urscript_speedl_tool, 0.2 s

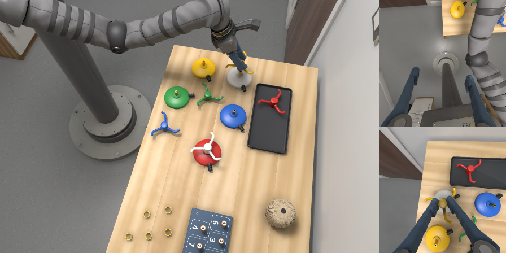R 151 779 618, 43 90 1, 1 0 -100, 22. L -217 547 826, 0 100 0, -44 0 -90, 124. Camera 874, -2 90 44, 100 3 0

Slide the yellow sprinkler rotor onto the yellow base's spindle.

speedl(in_tool([-0.113, -0.060, -0.129, 0.00, 0.00, 0.00]), a=5) # right
rq_move(230) # right
speedl(in_tool([0.000, 0.000, 0.000, 0.00, 0.00, 0.00]), a=5) # left
rq_move(0) # left
